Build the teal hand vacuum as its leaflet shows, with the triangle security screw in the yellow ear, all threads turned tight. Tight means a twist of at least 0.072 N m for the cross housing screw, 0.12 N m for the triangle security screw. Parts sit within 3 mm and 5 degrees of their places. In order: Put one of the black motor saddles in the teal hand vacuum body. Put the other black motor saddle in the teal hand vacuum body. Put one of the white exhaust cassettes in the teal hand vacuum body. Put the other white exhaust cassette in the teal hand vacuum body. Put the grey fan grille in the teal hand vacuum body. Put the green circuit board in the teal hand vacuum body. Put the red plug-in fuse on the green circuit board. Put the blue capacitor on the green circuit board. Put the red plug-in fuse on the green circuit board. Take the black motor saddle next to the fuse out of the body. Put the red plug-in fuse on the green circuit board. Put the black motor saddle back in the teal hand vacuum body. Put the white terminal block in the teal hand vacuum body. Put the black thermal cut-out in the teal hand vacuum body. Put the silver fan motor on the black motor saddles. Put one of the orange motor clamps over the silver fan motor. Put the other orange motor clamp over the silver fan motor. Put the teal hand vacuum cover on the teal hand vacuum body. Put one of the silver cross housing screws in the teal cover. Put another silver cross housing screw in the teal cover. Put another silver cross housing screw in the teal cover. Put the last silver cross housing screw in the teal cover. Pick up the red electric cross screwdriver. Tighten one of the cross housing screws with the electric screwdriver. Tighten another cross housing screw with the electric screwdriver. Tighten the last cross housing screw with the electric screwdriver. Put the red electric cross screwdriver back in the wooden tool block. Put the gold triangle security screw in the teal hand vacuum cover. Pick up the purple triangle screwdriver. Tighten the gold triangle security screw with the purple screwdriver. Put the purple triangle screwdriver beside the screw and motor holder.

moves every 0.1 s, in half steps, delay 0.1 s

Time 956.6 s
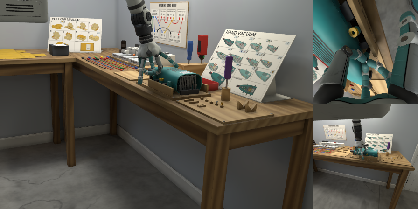C516 R499569606526596509438509578006t500489632i605466636m506509633r493509632l395466635e441423564

Ri501500499
Ri503499498
Ri502499498r501499499l501500501
Rt500501500i501500499
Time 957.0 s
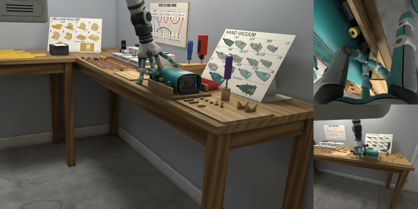C516 R499569606526596509438509578006t500489632i606466636m506509633r493509632l395466635e441423564

Rt500499500i499500501m500501500r500501500l501500500
Rm501501500l501500500
Rt500499500r499501500
Rt500498500m501501500r499501500
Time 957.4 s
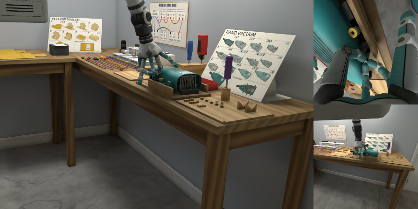C516 R499569606525596509438509578009t500488632i605466636m507510633r492510632l394466634e441423564

Rt500497500m501502500r499502500
Rm501502500r499501500l501500501
Rl502501502
hold
hold
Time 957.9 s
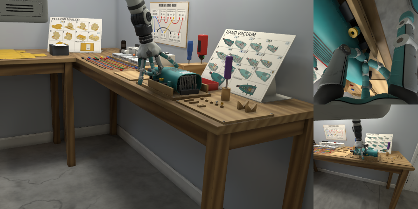C516 R499569606525596509438509578013t500485632i605466636m508512633r491511632l394466635e441423564

R493498496
R487498494
R484498492500498500500
R485500493
R490502494
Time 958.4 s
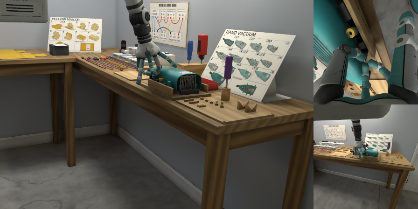C516 R497569606526596510437509577013t500485632i605466636m508512633r491511632l394466635e440421564

Rl503501503
hold
Rl505501504
Rt500502500i508497493m499498499r501499500l496498497
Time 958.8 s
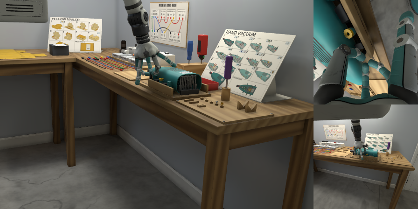C516 R496569605526596510437509577013t500485632i605466636m508512633r491511632l392466634e440421564

Rt500501500m500499499r500501500l495498496
Rt500506496i506498495m496495496r504496497l498499498
Rt500513489i500501500m492489490r508490491l501500501
Rt500519482i495502504m488484484r512484484l505501504
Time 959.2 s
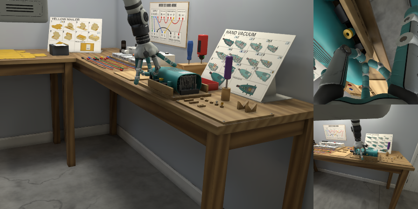C516 R496569605525596509437509577008t500489631i611463631m507509631r493510631l389464631e440422564

Rt500498504i502500498m500501503r500501502l498499498
Rt500496504i501499499m501503503r500503503l499500499
R501500498t500496504i499500501m501503503r499503503l501501501
R503500499t500497503i503499498m500502502r501501502l498499498
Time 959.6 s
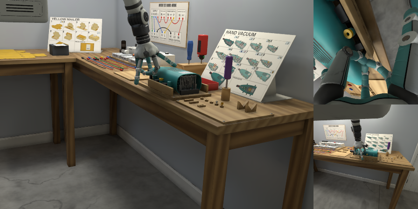C516 R496569605525596509437509577004t500491631i611464631m507507631r493508631l389464631e440422565

R503500499t500499502
R501498498l497499497
R501498498
R503498499
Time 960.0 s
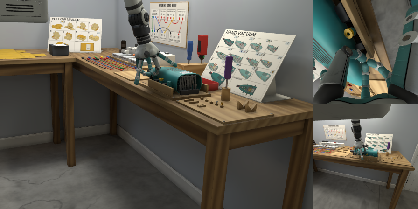C516 R497570606525596509437509577006t500489633i612463630m507508633r493509633l388463630e441422565

Rr501500499
R501498498
R501496498
R503496499
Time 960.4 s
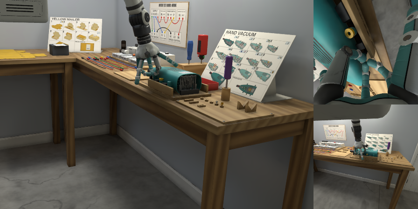C516 R497570606525596509437509577006t500489633i613463629m507508633r493509633l387463629e441422565

hold
R501498498
hold
hold
